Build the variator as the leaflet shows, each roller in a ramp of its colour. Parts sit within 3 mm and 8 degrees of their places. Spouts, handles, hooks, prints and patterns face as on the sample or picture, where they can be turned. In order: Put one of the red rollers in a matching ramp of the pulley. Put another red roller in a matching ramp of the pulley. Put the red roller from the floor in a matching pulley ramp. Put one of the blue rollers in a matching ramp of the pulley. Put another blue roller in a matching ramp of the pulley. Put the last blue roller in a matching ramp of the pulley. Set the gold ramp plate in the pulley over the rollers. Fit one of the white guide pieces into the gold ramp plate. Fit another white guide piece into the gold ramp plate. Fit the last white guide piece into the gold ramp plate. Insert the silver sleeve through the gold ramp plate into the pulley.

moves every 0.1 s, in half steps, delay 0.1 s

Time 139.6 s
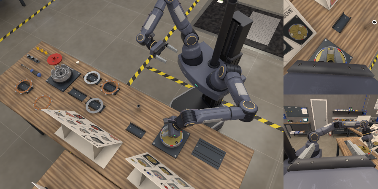C557 R525761492577507436437491423110e523716581 L505806385447585503506500600020e615765395

L502508504
hold
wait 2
L502500500
L500504500
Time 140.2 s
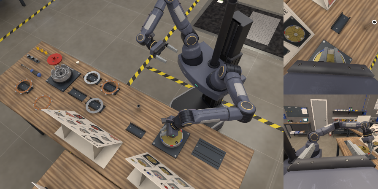C557 R525761492577507437437491423110e523716581 L504808386447585503506500600020e613766395

L500508500
L502510502
L502510502
L502510502
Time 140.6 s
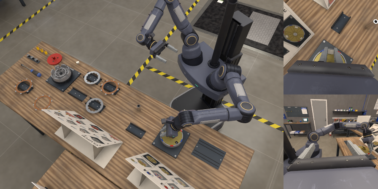C557 R525761492577507437437491423110e523716581 L504810386447585503506500600020e613767395

L502510502
L502510502
L502510502500500496500
L502512502500500492500
